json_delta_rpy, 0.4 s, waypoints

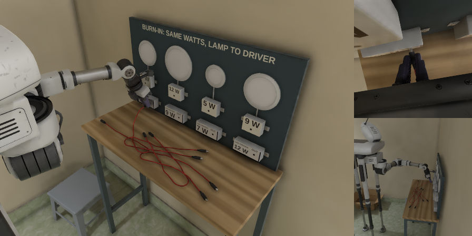R 811 263 64, 42 0 -91, -1 -100 0, 10. Base. Camera 117 -538 680, 63 55 -55, 66 -75 0

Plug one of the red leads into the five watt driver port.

{"arm": {"position": {"x": 14.3, "y": -0.4, "z": 0.2}, "rotation": {"roll": 0.1, "pitch": -0.2, "yaw": 0.0}, "grip": 0.00}, "base": {"forward": -0.3, "left": 0.0, "turn_left": 0.0}}
